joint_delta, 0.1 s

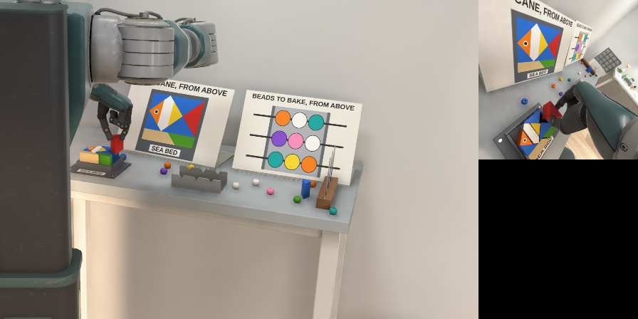R joints 83 21 -98 87 68 -113 154, 542 -95 88, 0 -2 -100, 3 -100 2, 7, tips 15 31 125, 16 61 126, 7 45 63, -10 42 56, -22 41 51. Torso joints 729. Base. Camera -1081 -189 606, 94 -12 -33, -11 -99 6

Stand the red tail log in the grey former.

R512493465492521528507493t501513496i502488496m500500500r500500500l500500500 T497
